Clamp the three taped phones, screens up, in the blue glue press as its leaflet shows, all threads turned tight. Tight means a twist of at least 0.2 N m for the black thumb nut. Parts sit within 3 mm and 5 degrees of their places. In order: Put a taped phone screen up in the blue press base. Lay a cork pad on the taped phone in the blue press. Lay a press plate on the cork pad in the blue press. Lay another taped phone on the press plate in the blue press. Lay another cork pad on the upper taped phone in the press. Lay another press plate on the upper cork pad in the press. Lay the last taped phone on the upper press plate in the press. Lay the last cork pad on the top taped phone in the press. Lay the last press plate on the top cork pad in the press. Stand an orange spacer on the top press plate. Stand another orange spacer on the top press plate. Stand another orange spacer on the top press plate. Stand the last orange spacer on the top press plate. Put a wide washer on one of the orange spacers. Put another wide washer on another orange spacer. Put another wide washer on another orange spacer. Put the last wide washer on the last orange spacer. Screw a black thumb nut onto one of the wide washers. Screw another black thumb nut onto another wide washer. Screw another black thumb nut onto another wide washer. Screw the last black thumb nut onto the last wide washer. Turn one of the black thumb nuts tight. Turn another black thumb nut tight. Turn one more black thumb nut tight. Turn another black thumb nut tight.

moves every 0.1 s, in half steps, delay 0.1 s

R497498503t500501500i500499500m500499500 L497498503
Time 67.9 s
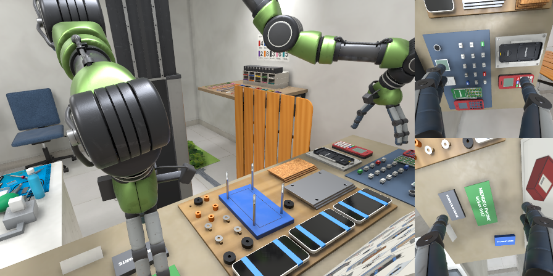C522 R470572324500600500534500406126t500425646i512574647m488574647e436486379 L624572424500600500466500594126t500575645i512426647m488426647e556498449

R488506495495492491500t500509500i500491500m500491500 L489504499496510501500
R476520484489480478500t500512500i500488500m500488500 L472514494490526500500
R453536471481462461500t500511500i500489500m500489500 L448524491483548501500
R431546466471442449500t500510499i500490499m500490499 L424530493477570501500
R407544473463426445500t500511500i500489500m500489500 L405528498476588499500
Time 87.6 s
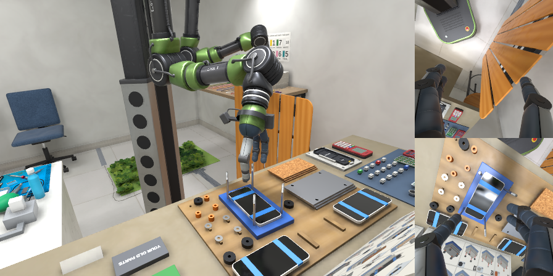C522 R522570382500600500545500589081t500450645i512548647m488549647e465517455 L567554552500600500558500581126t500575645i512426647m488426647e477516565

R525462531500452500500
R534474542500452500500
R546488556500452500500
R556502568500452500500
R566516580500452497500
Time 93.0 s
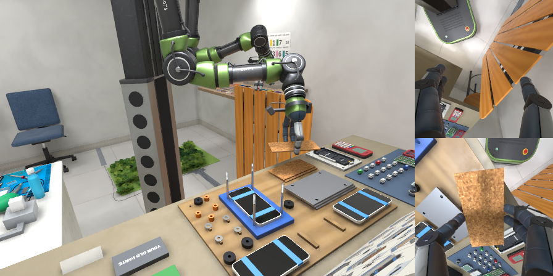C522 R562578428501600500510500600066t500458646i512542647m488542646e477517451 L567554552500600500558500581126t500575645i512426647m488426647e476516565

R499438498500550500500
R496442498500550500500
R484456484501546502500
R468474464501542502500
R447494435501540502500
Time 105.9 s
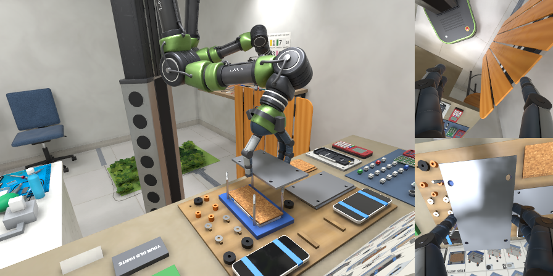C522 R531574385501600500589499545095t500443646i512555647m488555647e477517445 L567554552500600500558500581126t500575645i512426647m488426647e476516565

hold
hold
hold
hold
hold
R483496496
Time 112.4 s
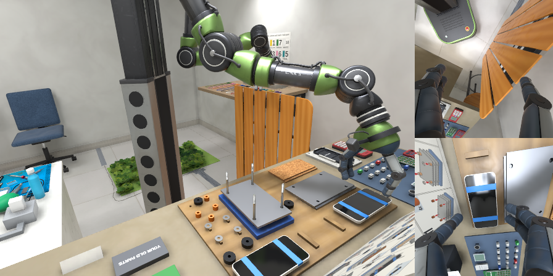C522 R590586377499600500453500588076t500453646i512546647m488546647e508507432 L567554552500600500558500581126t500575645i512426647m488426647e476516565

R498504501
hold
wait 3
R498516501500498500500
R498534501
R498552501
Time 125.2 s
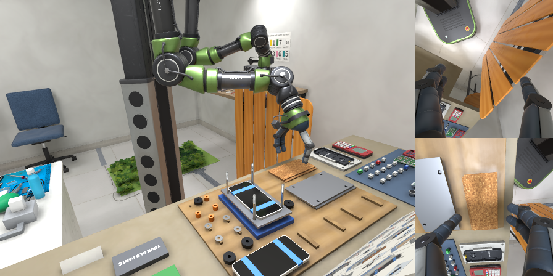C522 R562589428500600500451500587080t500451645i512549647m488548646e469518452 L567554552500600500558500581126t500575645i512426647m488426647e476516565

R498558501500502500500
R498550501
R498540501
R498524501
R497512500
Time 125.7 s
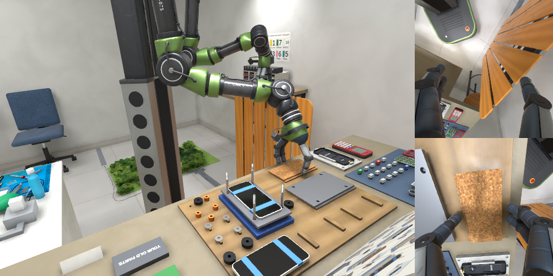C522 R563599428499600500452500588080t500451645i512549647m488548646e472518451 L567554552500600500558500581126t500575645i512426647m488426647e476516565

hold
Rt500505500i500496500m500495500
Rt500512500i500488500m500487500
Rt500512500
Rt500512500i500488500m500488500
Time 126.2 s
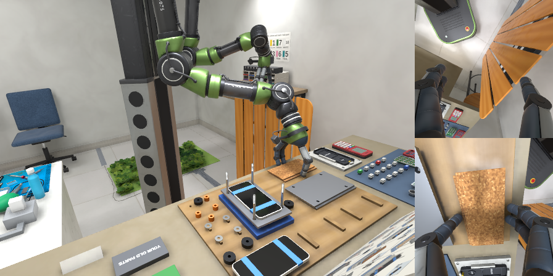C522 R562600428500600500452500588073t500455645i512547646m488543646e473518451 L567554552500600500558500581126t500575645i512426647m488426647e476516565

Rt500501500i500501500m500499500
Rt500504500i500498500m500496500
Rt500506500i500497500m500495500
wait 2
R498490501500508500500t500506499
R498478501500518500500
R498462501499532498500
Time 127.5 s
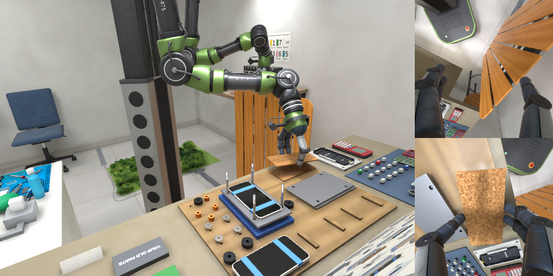C522 R562590428500600500482500598066t500459645i512542647m488541647e474517451 L567554552500600500558500581126t500575645i512426647m488426647e476516565

R499438498501550502500
R497438500501550502500
R499438498501552502500
R498438501498552501500
R498438501498550501500
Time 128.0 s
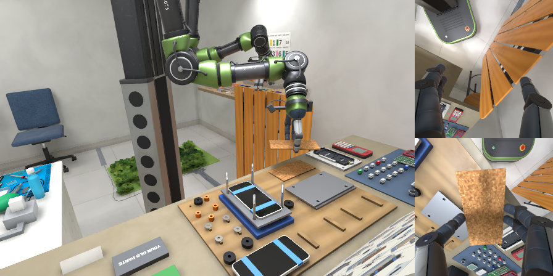C522 R563577428501600500518500598066t500459645i512542647m488541647e479517451 L567554552500600500558500581126t500575645i512426647m488426647e476516565

R496440498498548501500
R483456483501546502500
R467474460501542502500
R444494432501542502500
R426506411500542500500
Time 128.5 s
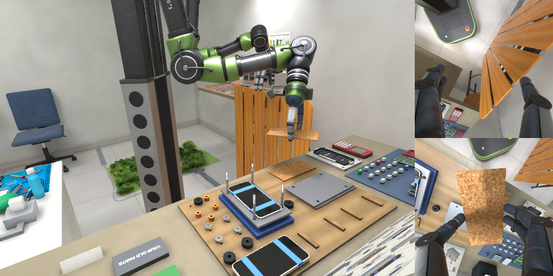C522 R560568425500600500549500587066t500459645i512542647m488541647e483517450 L567554552500600500558500581126t500575645i512426647m488426647e476516565

R413514395500544500500
R408516389500546500500
R407518387498548501500
R407518387498548501500
R410516390498546501500
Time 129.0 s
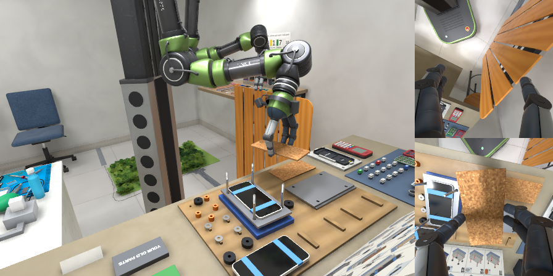C522 R543571404500600501574499567066t500459645i512542647m488541647e476517449 L567554552500600500558500581126t500575645i512426647m488426647e476516565

R415514397498542501500
R427512415498536501500
R444510435498528501500
R465504461
R482502481498508501500
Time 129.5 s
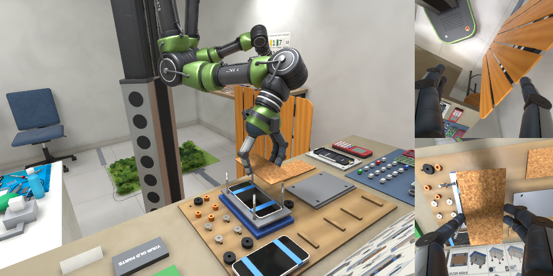C522 R528574385500600501589499545066t500459645i512542647m488541647e475517447 L567554552500600500558500581126t500575645i512426647m488426647e476516565

hold
hold
hold
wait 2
R488498495499498498500
R478498489
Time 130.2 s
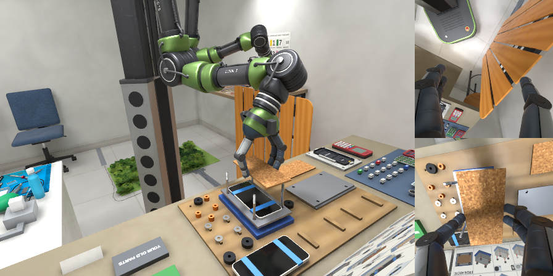C522 R526574384500600500590500544066t500459645i512542647m488541647e476517446 L567554552500600500558500581126t500575645i512426647m488426647e476516565

R473496486499496498500
R473500486500496500500
R481514490
R489534496
R496556501
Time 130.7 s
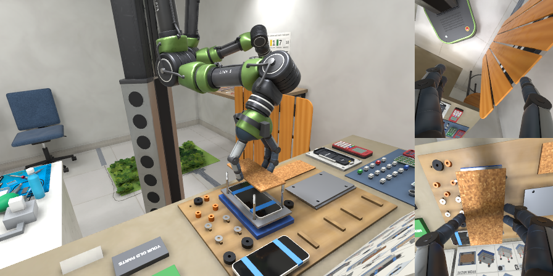C522 R522575381500600500589500546066t500459645i512542647m488541647e474517447 L567554552500600500558500581126t500575645i512426647m488426647e476516565

R498570501
R498568501
R498560501
R498544501
R498532501t500504500i500497500m500495500
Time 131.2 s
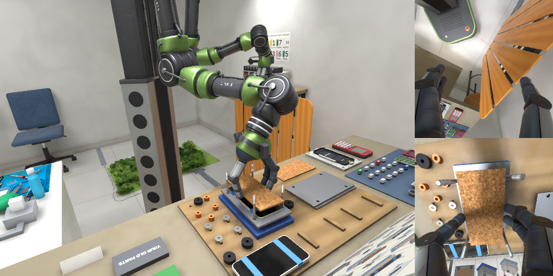C522 R522588381500600500589500546066t500459645i512542647m488541647e475517446 L567554552500600500558500581126t500575645i512426647m488426647e476516565

R498518501t500501500i500499500m500498500
R498510501t500499500i500501500m500501500
Rt500498500i500502500m500502500
Rt500497500i500504500m500504500
Rt500496500i500505500m500505500
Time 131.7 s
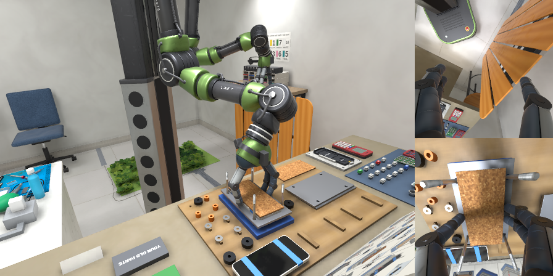C522 R522591381500600500589500546069t500457645i512544647m488543647e475517446 L567554552500600500558500581126t500575645i512426647m488426647e476516565

Rt500494500
Ri500502500m500503500
hold
Rt500499500
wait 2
R498474501500492500500
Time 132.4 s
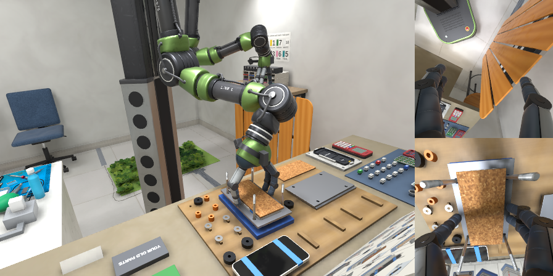C522 R522591381500600500589500546080t500451645i512548647m488548647e475517446 L567554552500600500558500581126t500575645i512426647m488426647e476516565

R498450501500484500500t500496500i500504500m500504500
R503418503500472500500t500488500i500513500m500513500
R509402505500462500500t500485500i500516500m500516500
R522400511500456500500
R533410514500454500500
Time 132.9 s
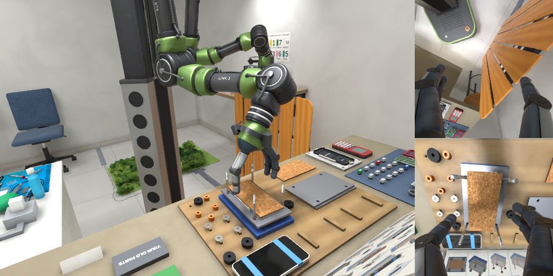C522 R523579381500600500580500559104t500439646i512560647m488560647e473517448 L567554552500600500558500581126t500575645i512426647m488426647e476516565

R547428519500452500500
R559446521500452500500
R571466527500452500500
R579478530500452500500
R585488534500452500500
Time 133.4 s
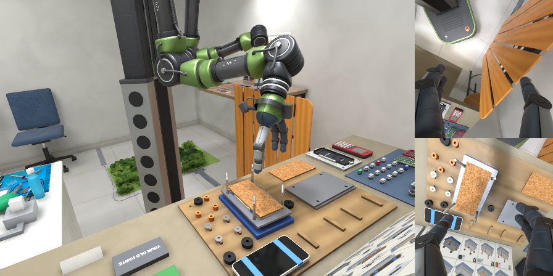C522 R534566385500600500556500583111t500435645i512564647m488564647e473517449 L567554552500600500558500581126t500575645i512426647m488426647e477516565

R586490532499452498500
R588492534500452497500
R586494532500452497500
R584498532502452499500
R579502530500452500500
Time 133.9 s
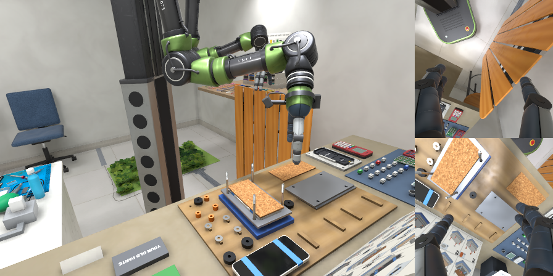C522 R552565392500600500525500597111t500435645i512564647m488564647e479517447 L567554552500600500558500581126t500575645i512426647m488426647e476516565

R573512528500452500500
R564520525500452497500
R555534522500452497500
R547542519500452497500
R538554515500452500500
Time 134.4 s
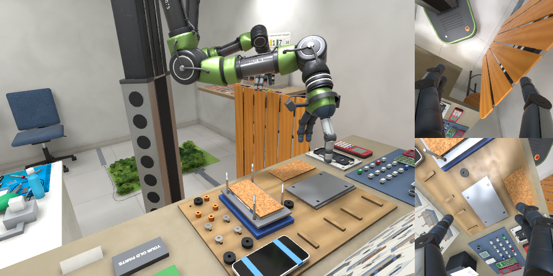C522 R566569397500600500491500600111t500435645i512564647m488564647e484516446 L567554552500600500558500581126t500575645i512426647m488426647e476516565

R531562513502454499500
R523572509502454499500
R515576506500458497500
R505568503499464498500
R500554503499472498500
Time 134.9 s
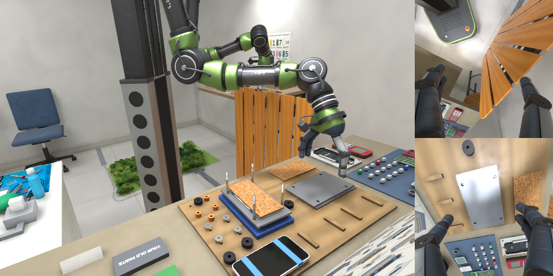C522 R573583399499600500460500592111t500435645i512564647m488564647e486516445 L567554552500600500558500581126t500575645i512426647m488426647e476516565

R498534501
R498516501
hold
hold
hold
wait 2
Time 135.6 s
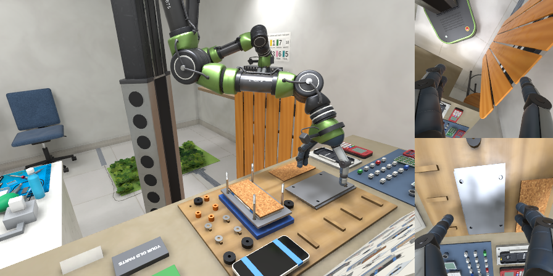C522 R573588399500600500452500587111t500435645i512564647m488564647e485516445 L567554552500600500558500581126t500575645i512426647m488426647e476516565

R498516501
R498534501
R498552501500498500500
R498556501
R498552501
R497540500
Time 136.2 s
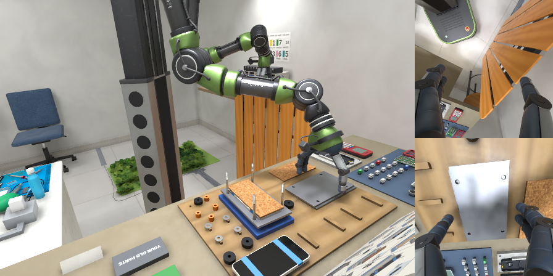C522 R573595399500600500451500587111t500435645i512564647m488564647e487516445 L567554552500600500558500581126t500575645i512426647m488426647e476516565

R498524501
hold
hold
Rt500505500i500496500m500497500
R497500500t500512500i500489500m500489500
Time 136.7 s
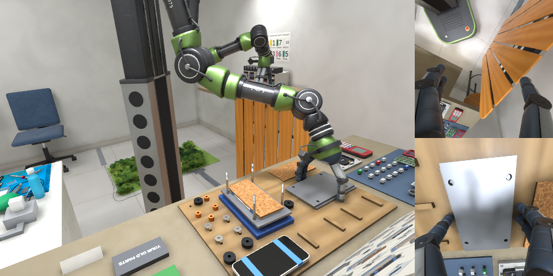C522 R573601399500600500451500587111t500436645i512564647m488564647e488515444 L567554552500600500558500581126t500575645i512426647m488426647e476516565

Rt500512500i500489500m500489500
Rt500498500i500488500m500489500
Rt500501500i500499500m500499500
Rt500508501i500497501m500497501
Rt500515501i500493501m500493501
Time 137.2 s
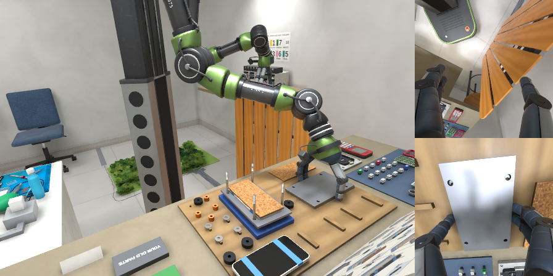C522 R573601399500600500451500587098t500441645i512556646m488556646e488515444 L567554552500600500558500581126t500575645i512426647m488426647e476516565

Rt500516501i500489501m500490501
Rt500514501i500488501m500488501
Rt500515501i500486501m500487501
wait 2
R498490501499508498500
R498476501499518498500
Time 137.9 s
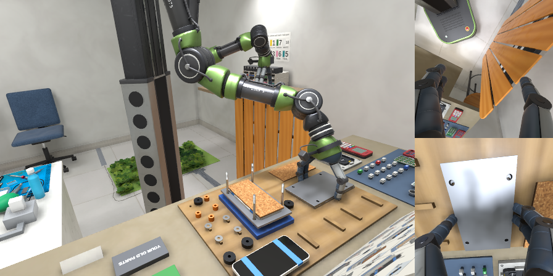C522 R573600399500600500451500587095t500444645i512556647m488556647e489515444 L567554552500600500558500581126t500575645i512426647m488426647e476516565

R498456501499530498500
R498440501500540500500
R498430501500544500500
R498428501500548500500
R500426500500548500500
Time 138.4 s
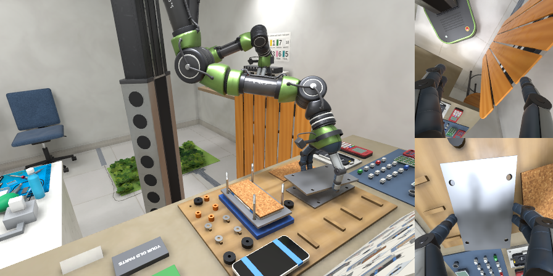C522 R573591399500600500472500596095t500444645i512556647m488556647e488515445 L567554552500600500558500581126t500575645i512426647m488426647e476516565

R500428500500548500500
R500428500500548500500
R498428501500548500500
R494430499501548502500
R490436498501548502500
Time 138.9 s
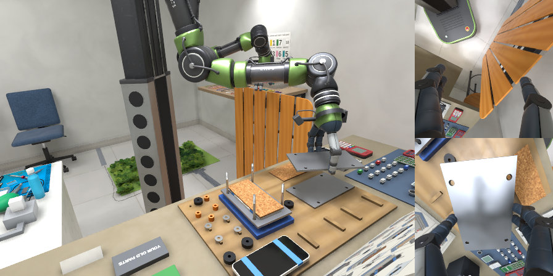C522 R573577399501600500506500600095t500444645i512556647m488556647e491515444 L567554552500600500558500581126t500575645i512426647m488426647e476516565

R481444495501550502500
R472452492500550500500
R461462488500550500500
R452472485500548500500
R439482483501548502500
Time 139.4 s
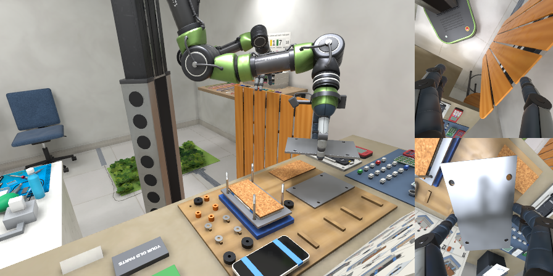C522 R568567398501600500540500592095t500444645i512556647m488556647e493514443 L567554552500600500558500581126t500575645i512426647m488426647e476516565

R430490478500548503500
R419502474500548503500
R408512470498548501500
R398522468500548500500
R392526467500548500500
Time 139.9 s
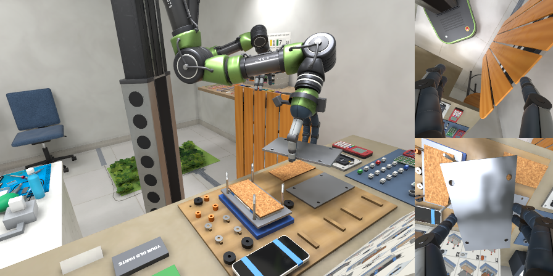C522 R553567392500600500569500573095t500444645i512556647m488556647e488515443 L567554552500600500558500581126t500575645i512426647m488426647e476516565

R392528467500548500500
R395528470500544500500
R413524473500536500500
R434518479498528501500
R460508489
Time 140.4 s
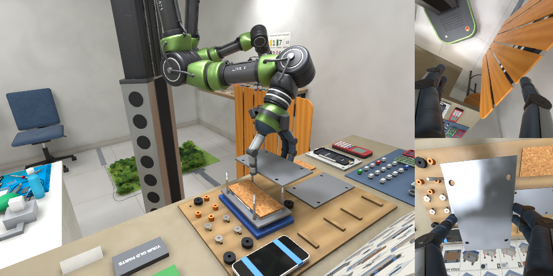C522 R533573386501600500587499548095t500444645i512556647m488556647e478517445 L567554552500600500558500581126t500575645i512426647m488426647e476516565

R481502495500508503500
hold
hold
hold
hold
hold
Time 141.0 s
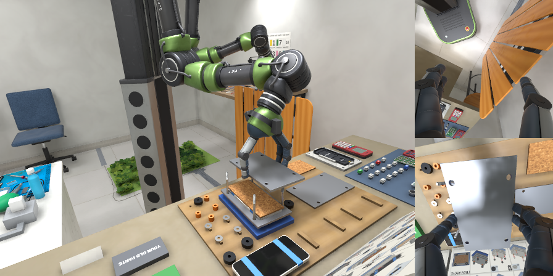C522 R529574385500600500590500544095t500444645i512556647m488556647e477517445 L567554552500600500558500581126t500575645i512426647m488426647e476516565

R482496494
R467498488
R456498482
R456498482
R469506487499500498500
R482514494
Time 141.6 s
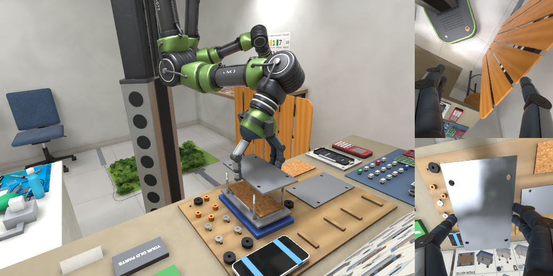C522 R524574382500600500590500544095t500444645i512556647m488556647e475517447 L567554552500600500558500581126t500575645i512426647m488426647e476516565

R493520501
R498518501
hold
R498504501
hold
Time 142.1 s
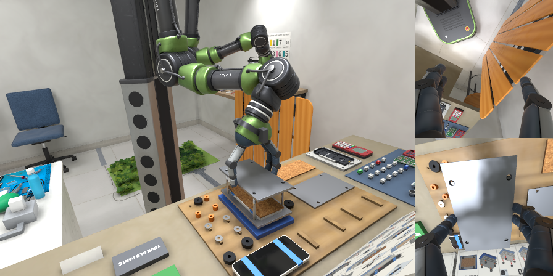C522 R522578381500600500590500544095t500444645i512556647m488556647e474517447 L567554552500600500558500581126t500575645i512426647m488426647e476516565

hold
hold
R498516501
R498536501
R498552501
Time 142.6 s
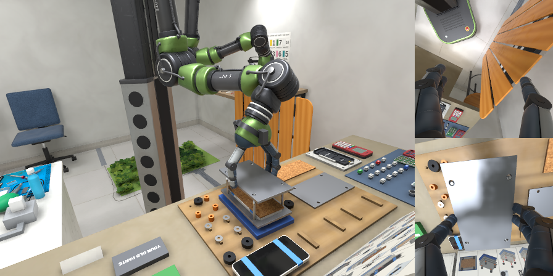C522 R522579381500600500590500544095t500444645i512556647m488556647e474517447 L567554552500600500558500581126t500575645i512426647m488426647e476516565

R498556501
R498548501
R498538501t500511501i500490501m500491501
R498522501t500504500i500497500m500497500
Rt500499500i500501500m500501500
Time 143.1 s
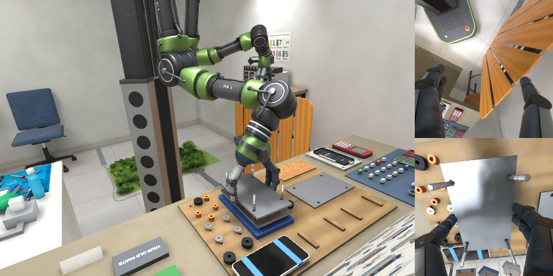C522 R522590381500600500590500544095t500444645i512556647m488556647e475517446 L567554552500600500558500581126t500575645i512426647m488426647e476516565

Rt500498500i500502500m500502500
Rt500497500i500503500m500503500
Rt500496500i500504500m500504500
Rt500497500i500503500m500503500
Rt500497500
Rt500499500
hold
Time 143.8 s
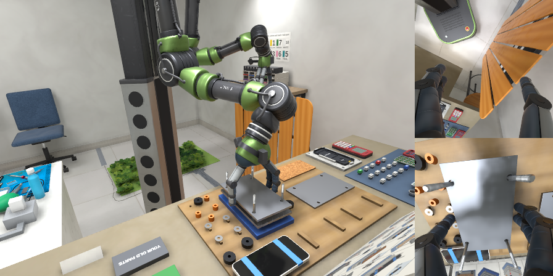C522 R522591381500600500590500544106t500438645i512561647m488561647e475517446 L567554552500600500558500581126t500575645i512426647m488426647e476516565

hold
R498474501
R498450501
R498422501
R498412501
R498414501
R498428501
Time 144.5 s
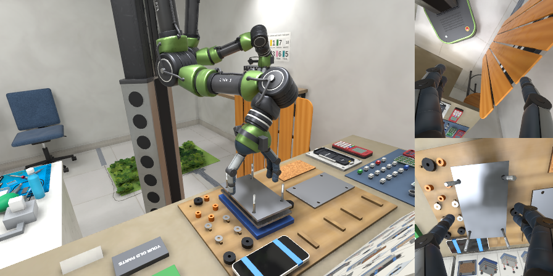C522 R522581381500600499590500544106t500438645i512561647m488561647e474517447 L567554552500600500558500581126t500575645i512426647m488426647e476516565

R498452501
hold
hold
hold
hold
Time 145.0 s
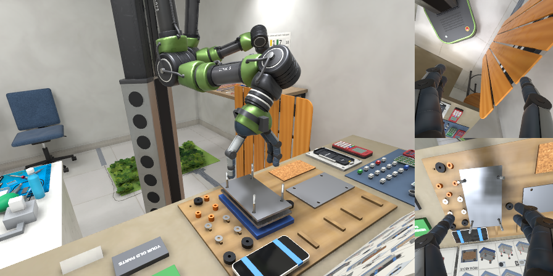C522 R522571381500600500590500544106t500438645i512561647m488561647e474517447 L567554552500600500558500581126t500575645i512426647m488426647e476516565

Rt500498500i500503500m500503500
Rt500487497i500513497m500513497
Rt500473491i500527491m500527491
Rt500465484i500532486m500532486
Rt500473485i500530484m500530484
Rt500483488
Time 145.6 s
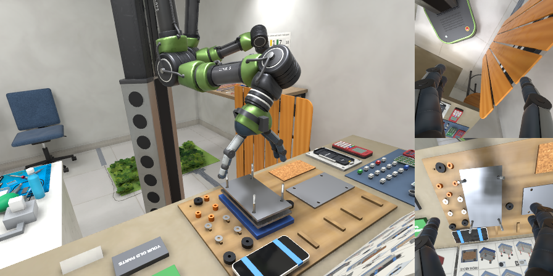C522 R522571381500600500590500544126t500408635i512589637m488589637e474517447 L567554552500600500558500581126t500575645i512426647m488426647e476516565

Rt500493494
hold
hold
R498500481t500509506i500490505m500490505
R498504457t500513509i500487508m500487508
R500510425500498500500i500488508m500487508
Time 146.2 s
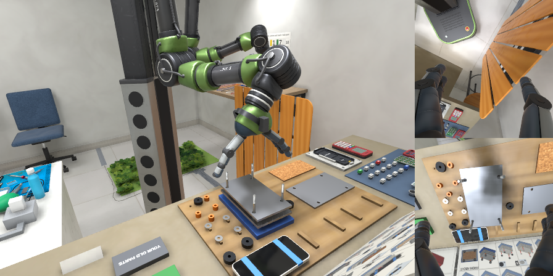C522 R522571380500600500590500544126t500404632i512597632m488597632e474517447 L567554552500600500558500581126t500575645i512426647m488426647e476516565

R501514401t500501500i500499501m500499501
R501518385500496500500t500505503i500494503m500495503
R500520378500496500500t500500501i500497501m500499500
R499526376500496500500t500506504i500494504m500495503
R499534379500496500500t500509504i500493504m500493503
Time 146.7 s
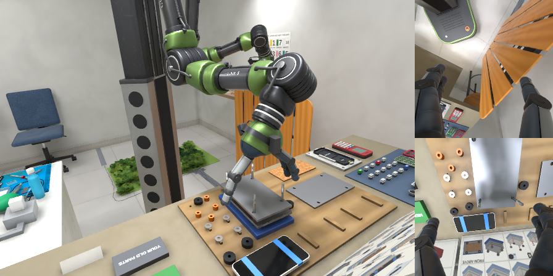C522 R522575359500600501589500546126t500412638i512588637m488588637e482515436 L567554552500600500558500581126t500575645i512426647m488426647e476516565

R501546391499496498500t500502501i500501499m500501500
R500556406497496500500t500504502i500499500m500498501
R499556436t500495498i500502500m500501501
R499550464497498500500t500499500i500499501m500499500
R500532487t500505502i500495503m500496502
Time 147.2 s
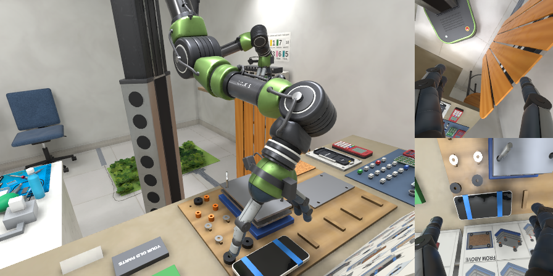C522 R522585339500600501588500548126t500416640i512586639m488586639e491508418 L567554552500600500558500581126t500575645i512426647m488426647e476516565

R499516498t500498498i500499500m500499500
Rt500497498i500501500m500501500
hold
hold
hold
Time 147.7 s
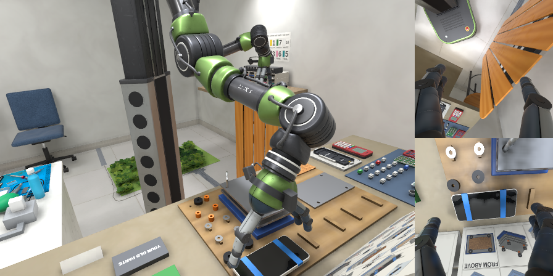C522 R522589338500600500588500548126t500414638i512586640m488586639e492507416 L567554552500600500558500581126t500575645i512426647m488426647e476516565

hold
R501516504500498500500
R502534506
R504550507
R502554506
R503548503
R500540503
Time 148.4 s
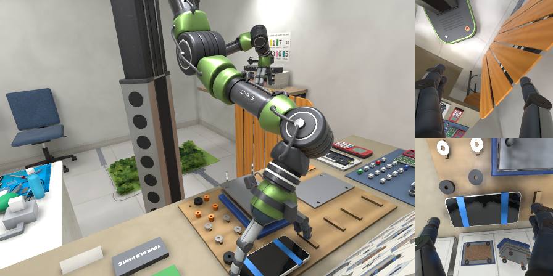C522 R523595339500600500587500549126t500414638i512585640m488586639e494505413 L567554552500600500558500581126t500575645i512426647m488426647e476516565

R498524501
hold
hold
Rt500502502i500495503m500496503
Rt500510507i500487507m500489507
